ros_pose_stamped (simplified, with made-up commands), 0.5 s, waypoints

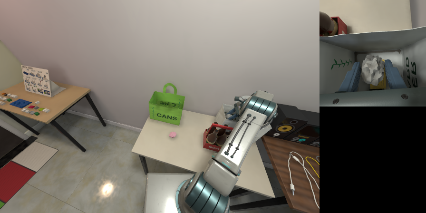R 571 -384 886, 9 40 -91, 97 -26 -2, 42. Base. Head 1 44. Camera 6 151 1528, 72 1 -69, 2 -100 0
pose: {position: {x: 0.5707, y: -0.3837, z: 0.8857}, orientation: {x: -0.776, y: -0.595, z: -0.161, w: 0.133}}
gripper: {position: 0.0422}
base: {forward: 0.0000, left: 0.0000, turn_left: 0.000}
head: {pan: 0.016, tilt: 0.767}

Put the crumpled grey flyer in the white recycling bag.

pose: {position: {x: 0.5753, y: -0.3866, z: 0.7818}, orientation: {x: -0.781, y: -0.589, z: -0.164, w: 0.127}}
gripper: {position: 0.0356}
